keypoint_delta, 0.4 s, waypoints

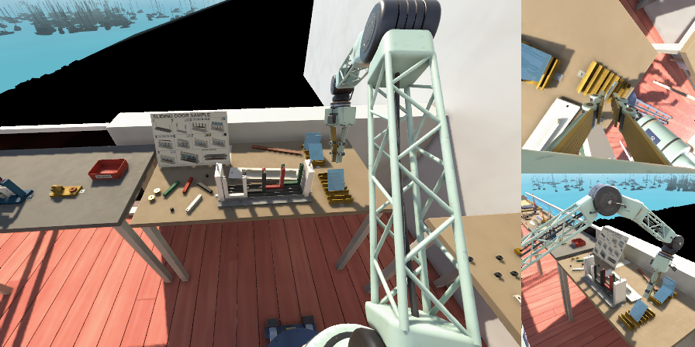R 380 631 775, 3 88 -47, 46 -43 -78, 18. Base. Camera 783, 0 69 72, 100 0 0

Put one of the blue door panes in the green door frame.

R499522523514484467491471467
